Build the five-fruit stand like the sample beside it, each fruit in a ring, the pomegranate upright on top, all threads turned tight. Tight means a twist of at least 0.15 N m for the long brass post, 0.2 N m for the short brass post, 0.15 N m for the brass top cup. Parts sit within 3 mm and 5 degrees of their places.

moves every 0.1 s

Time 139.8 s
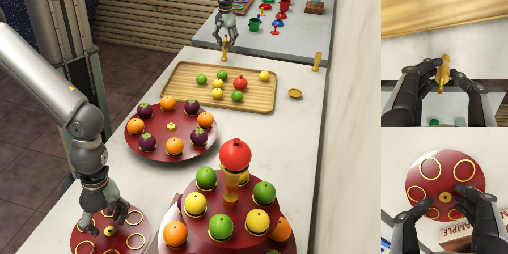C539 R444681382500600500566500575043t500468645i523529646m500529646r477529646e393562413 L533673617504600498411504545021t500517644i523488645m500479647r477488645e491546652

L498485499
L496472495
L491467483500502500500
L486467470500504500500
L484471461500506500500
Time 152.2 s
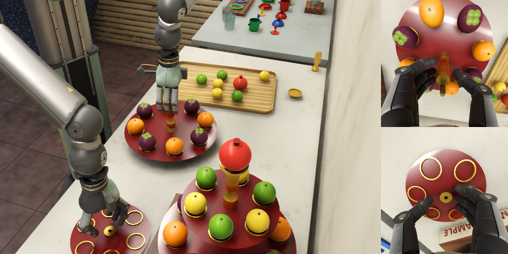C539 R444681381500600500566500575043t500468645i523529646m500529646r477529646e392562413 L480659477500600500506500600034t500526645i523476646m500475647r477476647e520557531

L500499502500446500500t500497500i500501501m500502500r500502500e499498498
L499499502500457500500t500494500i500504500m500506500r500505500
L499500502500468500500i500508500m500509500r500508500
L500500502500483500500t500494500i500505500m500505500r500505500
Lt500494500i500505500m500500499r500505500
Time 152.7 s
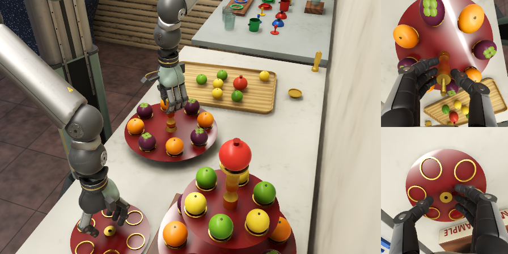C539 R444681381500600500566500575043t500468645i523529646m500529646r477529646e392562413 L480659477500600500440500580024t500521645i523481647m500479647r477482647e520559532

Lt500497500i500502500m500502499r500501500
L499499502500500500500t500495498i500502499m500506498r500502499
Lt500490495i500504498m500510497r500504498
L500499501t500486494i500506498m500512497r500506498
L500499501500502500500t500488495
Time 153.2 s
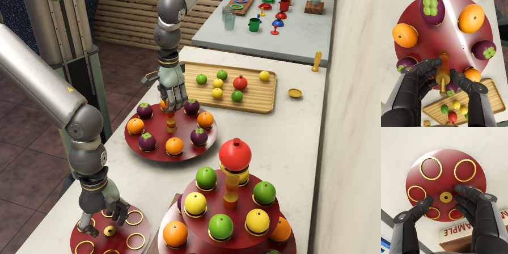C539 R444681381500600500566500575043t500468645i523529646m500529646r477529646e392562413 L480659478500600500440500580020t500517644i523487645m500479647r477487645e520559532

L500498500500511500500t500488495i500504499m500513497r500504499
L499498499500523500500r500503499
L499499499499538500500t500488495m500514496e499489495
L498499499499549500500i500501500
L498499499500554500500i500501500
